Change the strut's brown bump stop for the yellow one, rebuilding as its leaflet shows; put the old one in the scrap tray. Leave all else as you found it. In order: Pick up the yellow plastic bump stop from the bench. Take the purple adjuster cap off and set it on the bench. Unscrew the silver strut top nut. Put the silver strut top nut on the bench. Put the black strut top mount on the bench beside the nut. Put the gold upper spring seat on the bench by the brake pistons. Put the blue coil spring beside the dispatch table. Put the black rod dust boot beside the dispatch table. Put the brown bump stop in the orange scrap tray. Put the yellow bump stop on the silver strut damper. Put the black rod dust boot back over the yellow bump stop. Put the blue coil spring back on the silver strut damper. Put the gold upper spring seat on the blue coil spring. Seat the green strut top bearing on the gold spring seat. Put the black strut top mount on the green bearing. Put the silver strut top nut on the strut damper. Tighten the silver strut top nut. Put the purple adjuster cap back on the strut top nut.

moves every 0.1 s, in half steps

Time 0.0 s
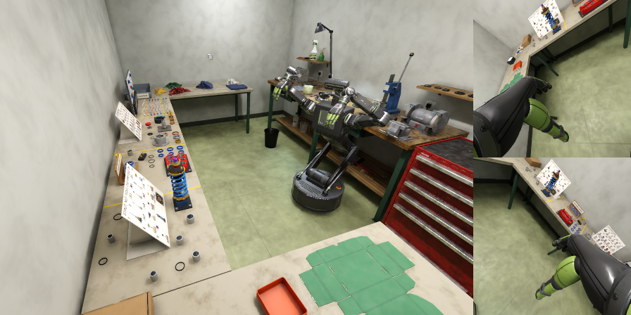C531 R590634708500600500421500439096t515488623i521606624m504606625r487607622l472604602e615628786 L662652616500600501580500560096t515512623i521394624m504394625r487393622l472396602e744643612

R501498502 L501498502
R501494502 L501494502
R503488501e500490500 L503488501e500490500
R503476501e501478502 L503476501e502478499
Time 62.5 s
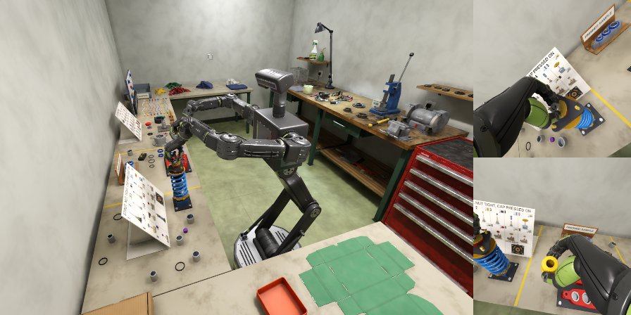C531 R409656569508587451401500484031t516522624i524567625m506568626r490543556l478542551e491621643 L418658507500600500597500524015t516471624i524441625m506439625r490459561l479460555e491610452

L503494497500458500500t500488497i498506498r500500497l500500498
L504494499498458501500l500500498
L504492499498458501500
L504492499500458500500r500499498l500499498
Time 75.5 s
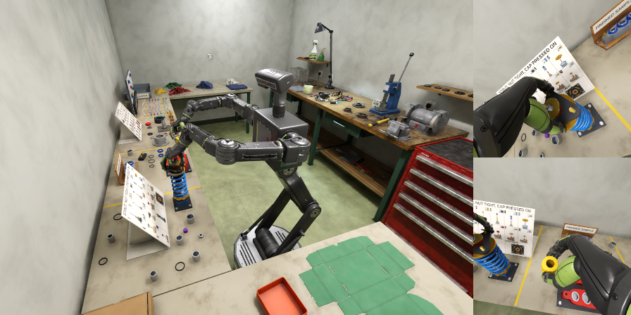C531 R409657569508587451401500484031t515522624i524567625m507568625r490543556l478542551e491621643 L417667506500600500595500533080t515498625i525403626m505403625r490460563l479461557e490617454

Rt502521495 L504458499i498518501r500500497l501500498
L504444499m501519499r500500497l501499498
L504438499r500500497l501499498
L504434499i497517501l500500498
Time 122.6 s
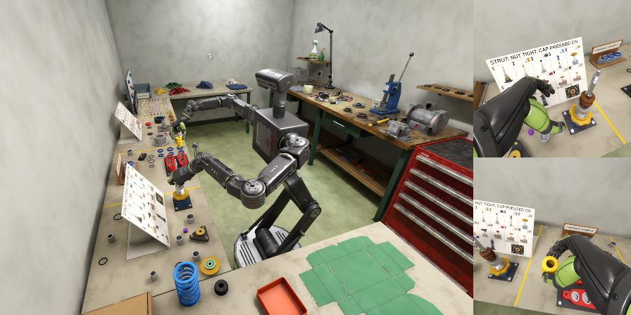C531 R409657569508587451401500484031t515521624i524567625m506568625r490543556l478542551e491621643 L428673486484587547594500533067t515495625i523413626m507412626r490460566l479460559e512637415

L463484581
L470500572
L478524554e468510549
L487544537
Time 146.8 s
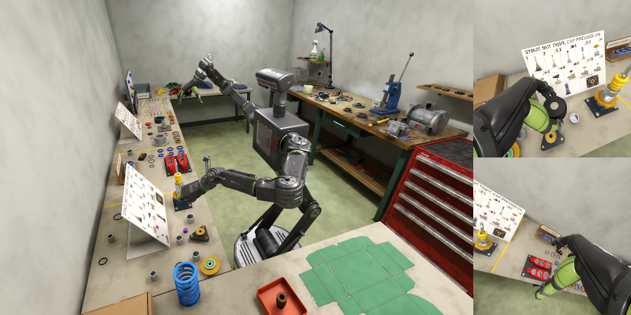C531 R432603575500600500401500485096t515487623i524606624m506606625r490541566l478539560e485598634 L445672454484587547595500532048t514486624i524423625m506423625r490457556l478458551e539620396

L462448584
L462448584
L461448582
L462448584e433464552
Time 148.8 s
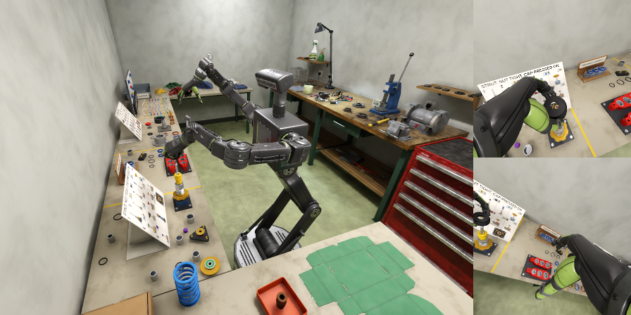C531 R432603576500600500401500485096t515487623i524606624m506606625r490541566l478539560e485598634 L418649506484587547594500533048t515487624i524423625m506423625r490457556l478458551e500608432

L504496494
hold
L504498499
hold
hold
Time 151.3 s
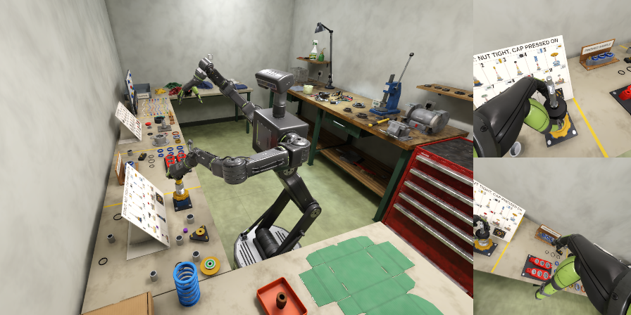C531 R432603575500600500401500485096t515487623i524606624m506606625r490541566l478539560e485598634 L419682506484587547594500533052t515488624i524422626m506422625r490457556l478458551e498625432

Lt500510500i500489499m500489500r500501502l500501501
Lt500520499i500478499m500477499r500503503l501502505
Lt500521498i500476498m500475499r500502506l500501504
Li500484499m500483500r500501504l501502504
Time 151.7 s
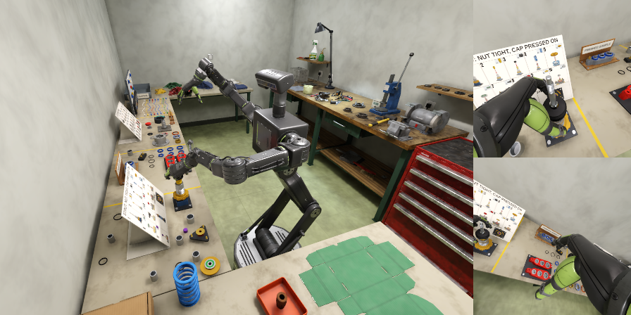C531 R432603576500600500401500485096t515487623i524606624m506606625r490541566l478539560e485598634 L419682506484587547594500533091t515506624i524400625m506400625r490460559l478460554e498625432

Lt500506499r500500503l500501504
Lr500500502l501501504
Lr500500502
Lr500500502
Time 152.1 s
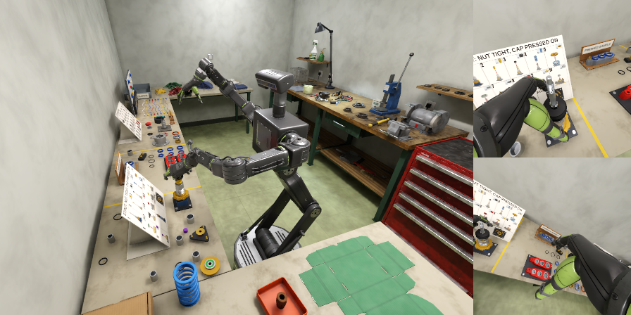C531 R432603576500600500401500485096t515487623i524606624m506606625r490541566l478539560e485598634 L419682506484587547594500533096t515513623i524394624m506393626r490460564l479461559e498625432

Lr500500502l500500501
Lr500500502
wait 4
L504486494
L508466482
L514448464
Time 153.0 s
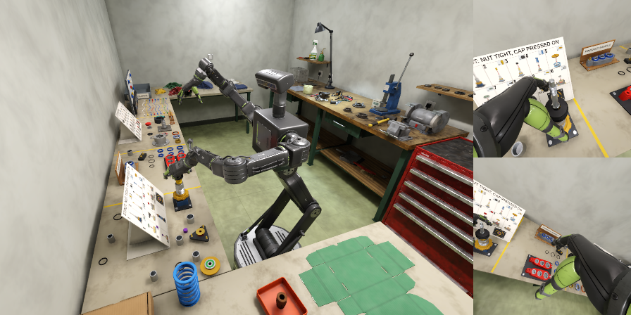C531 R432603576500600500401500485096t515487623i524606624m506606625r490541566l478539560e485598634 L419679504483587547594500533096t515512623i524394624m506393626r490460566l479461560e499624431

L519440450497500499500
L521452434495500498500e531460458
L524476420492500497500e539472450
L525496406490500497500e542486449
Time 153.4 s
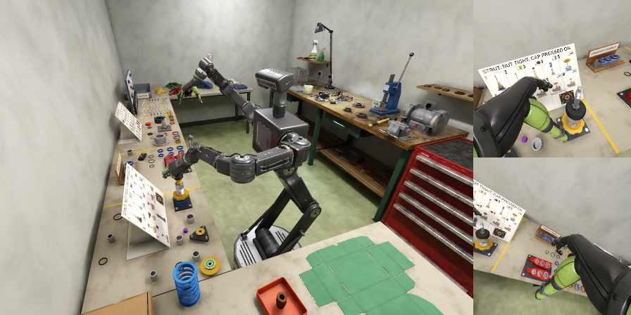C531 R432602575500600500401500485096t515487623i524606624m506606625r490541566l478539560e485598634 L423669490484589544594500533096t515512623i524394624m506393626r490460566l479461560e506616421

L525506400490500495500e547488449
L526506397490502495500
L526506397488502496500
L526506397488500496500
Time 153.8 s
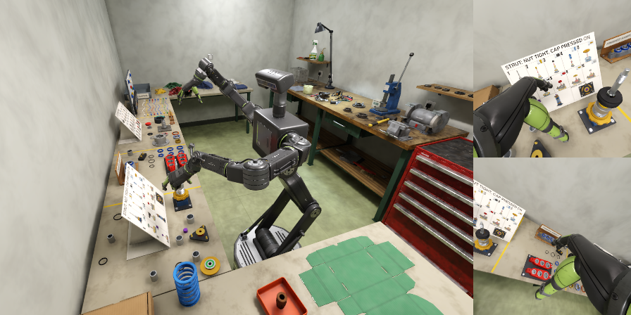C531 R432603575500600500401500485096t515487623i524606624m506606625r490541566l478539560e485598634 L429671468487592536595500533096t515512623i524394624m506393626r490460566l479461560e517615409

L526506397488500496500e548496464
L526508397488500496500e548492468
L526508397490500495500e548496470
L526508397490500495500e545500473
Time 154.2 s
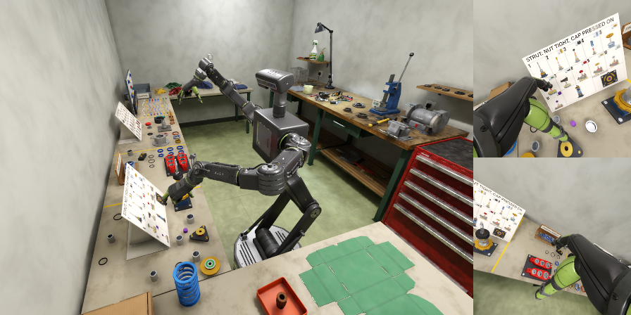C531 R432603576500600500401500485096t515487623i524606624m506606625r490541566l478539560e486598634 L434673445490595528595500533096t515512623i524394624m506393626r490460566l479461560e529614402

L525506395488500496500
L526508397488500496500
L526508397487500494500
L527506399488500496500
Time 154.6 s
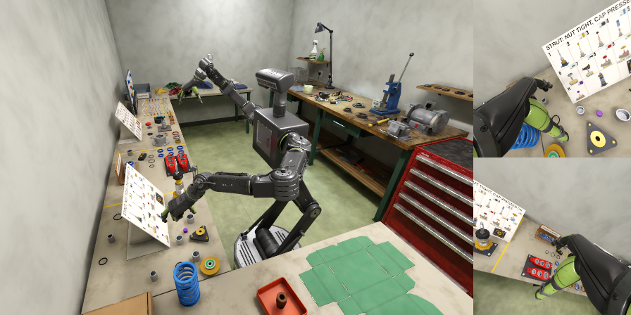C531 R432603575500600500401500485096t515487623i524606624m506606625r490541566l478539560e486598634 L440675421493598519595500533096t515512623i524394624m506393626r490460566l479461560e539615397

L527506399488500496500e530504488
L527508399490500495500e529498491
L525506400488500496500
L524508398488500496500
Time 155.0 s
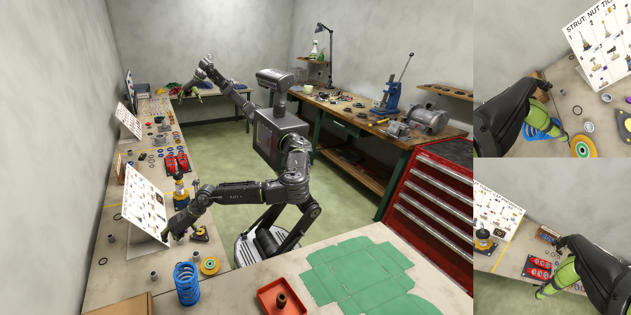C531 R432602575500600500401500485096t515487623i524606624m506606625r490541566l478539560e486598634 L446677398496599510595500533096t515512623i524394624m506393626r490460566l479461560e546616394

L524508398488500496500
L525512404488500496500
L522518414490500497500
L516528438493500498500
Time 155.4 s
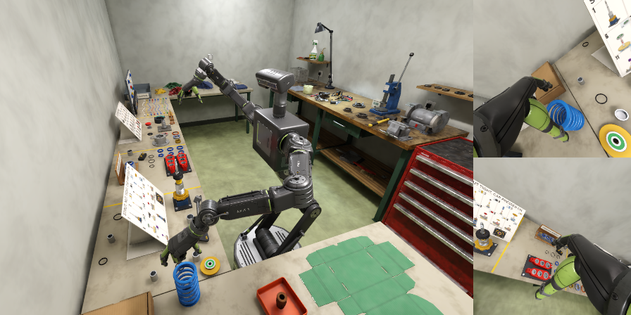C531 R432602575500600500401500485096t515487623i524606624m506606625r490541566l478539560e486598634 L451681377499600502595500533096t515512623i524394624m506393626r490460566l479461560e549619393

L509538468e490508502
L505534490497500499500e488504503
Le496506501
hold
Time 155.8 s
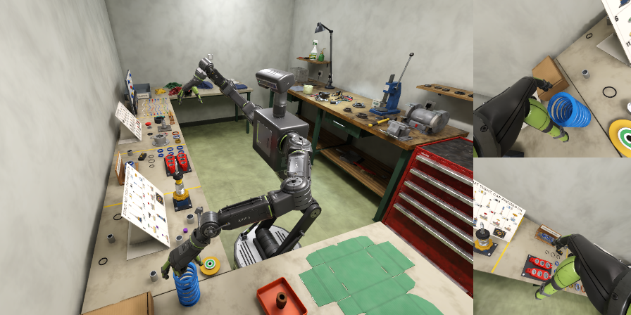C531 R432603575500600500401500485096t515487623i524606624m506606625r490541566l478539560e486598634 L452688372500600500595500533096t515512623i524394624m506393626r490460566l479461560e548621394

hold
hold
hold
L501498502
L500498504
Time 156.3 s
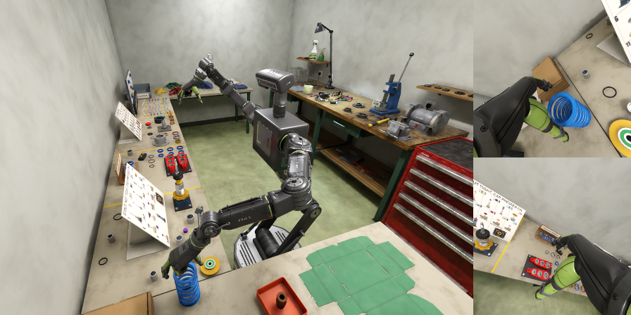C531 R432602575500600500401500485096t515487623i524606624m506606625r490541566l478539560e486598634 L452687372500600500595500533096t515512623i524394624m506393626r490460566l479461560e548621394

hold
L501498502
hold
hold
L501516502
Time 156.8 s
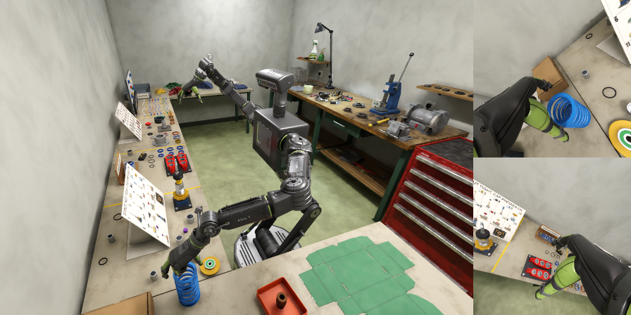C531 R432602575500600500401500485096t515487623i524606624m506606625r490541566l478539560e485598634 L452688372500600500595500533096t515512623i524394624m506393626r490460566l479461560e547621394

L499532503
L499532503
L501524502
L501510502
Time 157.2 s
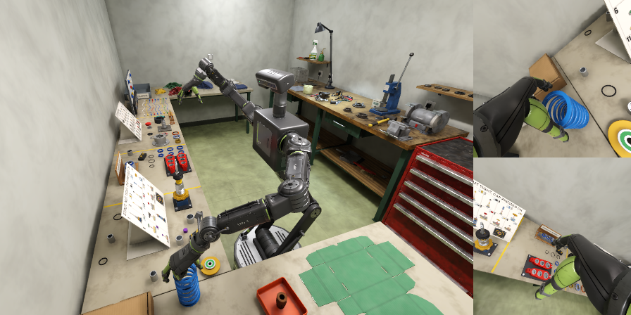C531 R432602575500600500401500485096t515487623i524606624m506606625r490541566l478539560e486598634 L451694373500600500595500533096t515512623i524394624m506393626r490460566l479461560e546624394

hold
L503498501
hold
L503498501
hold
Lt500495501i500509501m500505499
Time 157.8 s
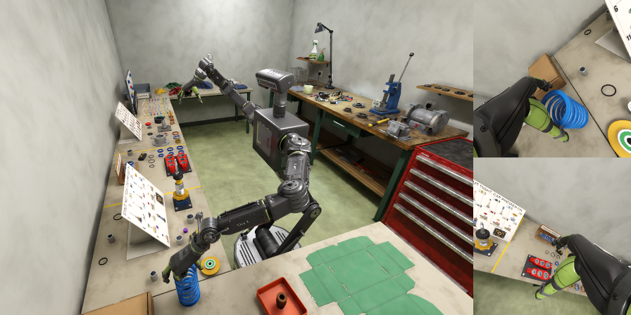C531 R432602575500600500401500485096t515487623i524606624m506606625r490541566l478539560e486598634 L451695373500600500595500533096t515512623i524394624m506393626r490460566l479461560e546624394

hold
Lt500495501i500507501m500505500
Lt500493500i500506500m500506500
Li500506500m500506500
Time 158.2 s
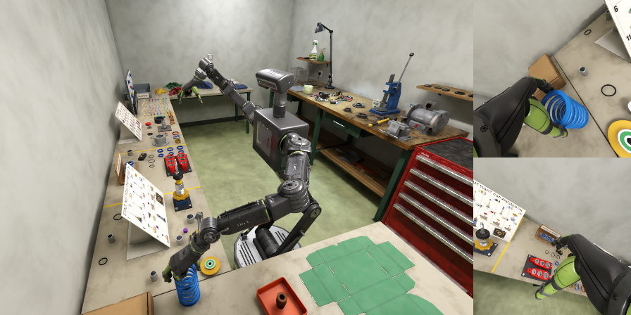C531 R432602575500600500401500485096t515487623i524606624m506606625r490541566l478539560e486598634 L451695373500600500595500533086t515504624i524406625m506401625r490460566l479461560e546624394

Lt500495500m500506500
Lt500501500i500505500m500506500
Li500506500m500506500
Li500501500m500505500
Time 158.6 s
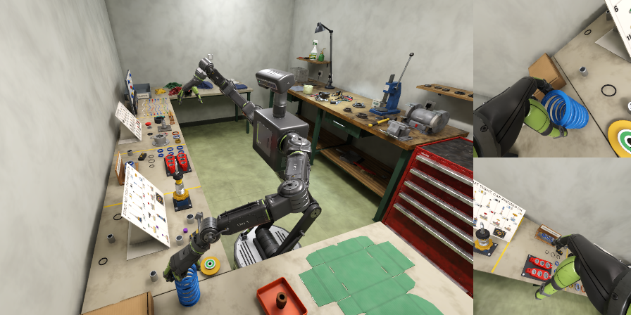C531 R432602575500600500401500485096t515487623i524606624m506606625r490541566l478539560e486598634 L451695373500600500595500533080t515505624i524410625m506409625r490460566l479461560e546624394

Lm500505500
Lm500505500
Lt500490501i500504500m500503500
Lt501473501i499513500m500511499r500500498l500499498
Lt502458498i499521499m500519497r500500497l501500497
L503486501t502453495i498523498m500523496l501500497
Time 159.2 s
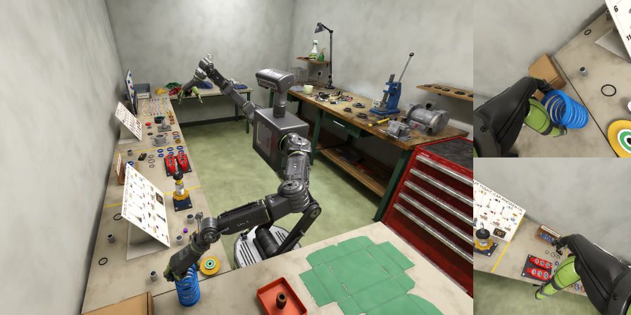C531 R432602575500600500401500485096t515487623i524606624m506606625r490541566l478539560e486598634 L451695373500600500595500533075t516501624i524411625m506411625r490460564l479461558e546624394

L501468502i498525497m500524495r500500497l501499497
L498442512t502454494i498525498r500500497l501500498
L494420528l500500498e506466500
L490412551r500500497l500500498e501462502
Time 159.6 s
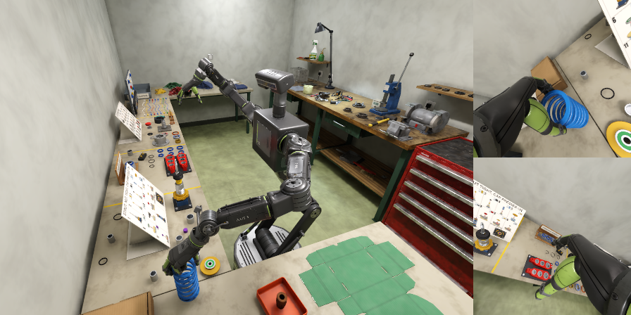C531 R432602575500600500401500485096t515487623i524606624m506606625r490541566l478539560e486598634 L451686375500600500595500533074t515501625i525412625m507411625r491460560l479461555e548620394

L484420575e493464505
L481432587r500499497l500499498
L479440590
L478442592
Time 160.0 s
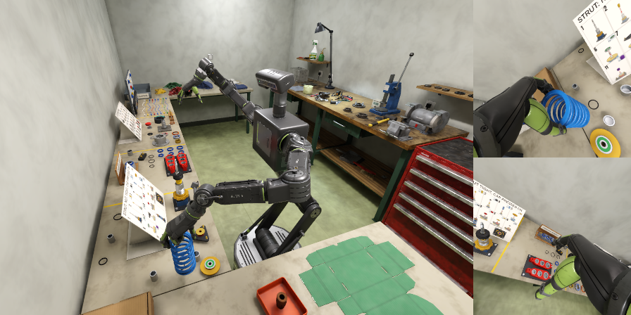C531 R432602575500600500401500485096t515487623i524606624m506606625r490541566l478539560e486598634 L446672392500600500595500533074t515501625i525412625m507411625r491459557l479460552e545613395

L480440592r499499499l500499499
L483438593e462466519
L482440591e464460523
L482440591r500498499l500499499e459462527
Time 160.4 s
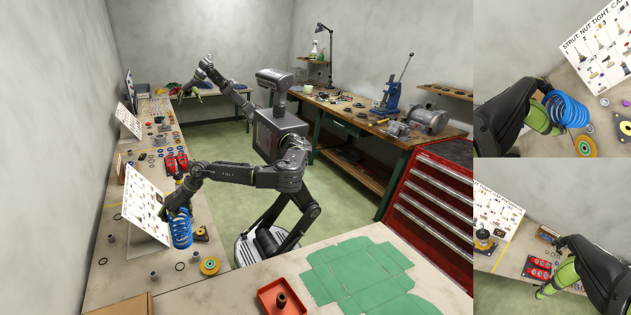C531 R432602575500600500401500485096t515487623i524606624m506606625r490541566l478539560e486598634 L441660413500600500595500532074t515501625i525412625m507411625r490459557l478459552e539606399

L482442591500498500500e456466530
L480440592e455468533
L481440589e453466538
L481440589e453462544
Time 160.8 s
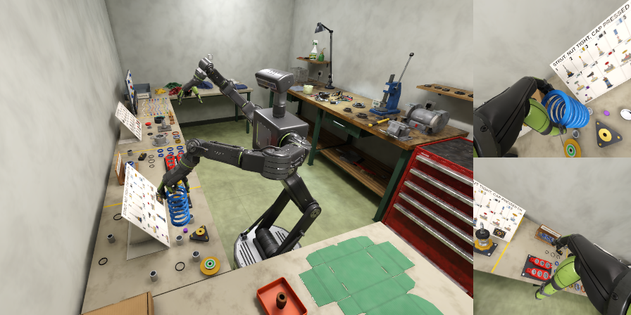C531 R432602575500600500401500485096t515487623i524606624m506606625r490541566l478539560e486598634 L436649432500600500594500533074t515501625i525412625m507411625r490457556l478458551e529599406

L481440589e454462548
L482440591e454466552
L482440591e456466556
L483440588t504455494e458466562
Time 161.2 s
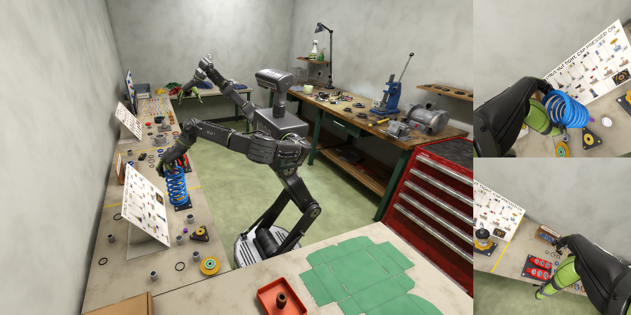C531 R432603575500600500401500485096t515487623i524606624m506606625r490541566l478539560e486598634 L431637453500600500594499533074t515501625i525412625m507411625r490457556l478458551e519591417

L482440586e459468566
L483440588e461472569
L483442588e463472575
L483442588e467474580
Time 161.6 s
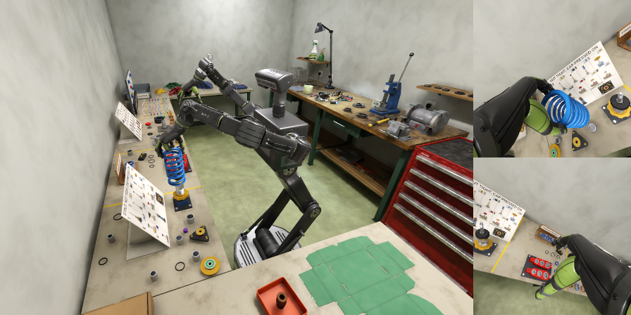C531 R432603576500600500401500485096t515487623i524606624m506606625r490541566l478539560e486598634 L426626473501600500594499533074t517501624i525411625m507411625r490457556l478458551e510584432

L483440588e469480585
L484442584e472484588
L486450579e480488585
L486462574e477502582
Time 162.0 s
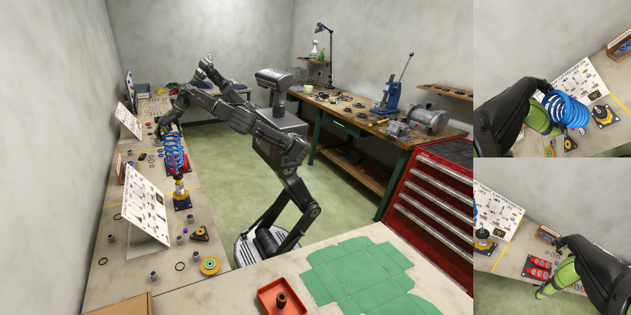C531 R432603576500600500401500485096t515487623i524606624m506606625r490541566l478539560e486598634 L421615492501600500594499533074t517501624i525411625m507411625r490457556l478458551e504580451

L488476573499500503500e473516579
L489492565e478518569
L492506544e486514551
L498506522e492510529
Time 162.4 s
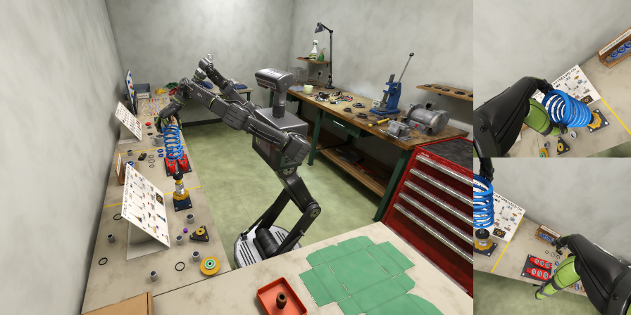C531 R432603576500600500401500485096t515487623i524606624m506606625r490541566l478539560e485598634 L418614506500600500594500533074t517501624i525411625m507411625r490457556l478458551e499583464

L503500507t501455494i497525497e497506514
Le499502509
hold
hold
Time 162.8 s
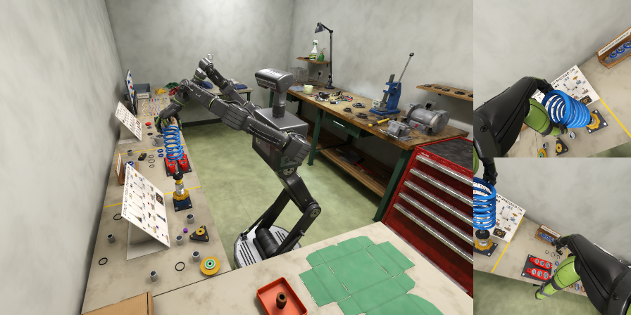C531 R432603575500600500401500485096t515487623i524606624m506606625r490541566l478539560e485598634 L418615507500600500594500533074t517501624i524412625m506411625r490457556l478458551e499583465

hold
hold
L507492497
hold
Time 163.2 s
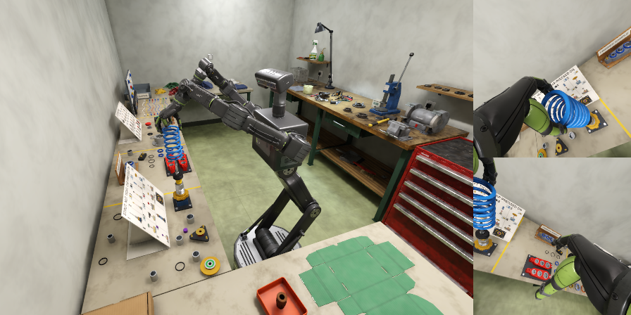C531 R432603576500600500401500485096t515487623i524606624m506606625r490541566l478539560e485598634 L418615507500600500594500533074t516501624i524412625m506411625r490457556l478458551e499583465

hold
hold
L506492498
L506496498t500454494
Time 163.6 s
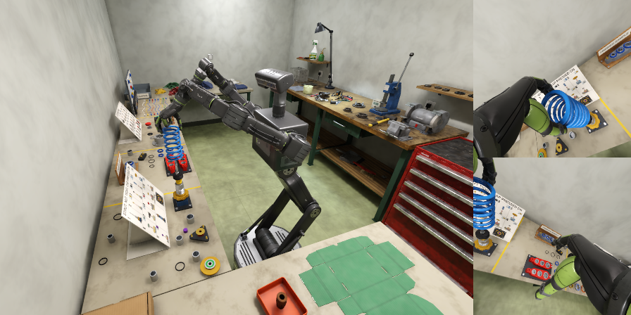C531 R432603575500600500401500485096t515487623i524606624m506606625r490541566l478539560e485598634 L418615507500600500594500533074t516501624i524412625m506411625r490457556l478458551e499583465

L504514499499500498500
L502532499497500497500
L502544499497500497500
L502550499497500497500e483534496
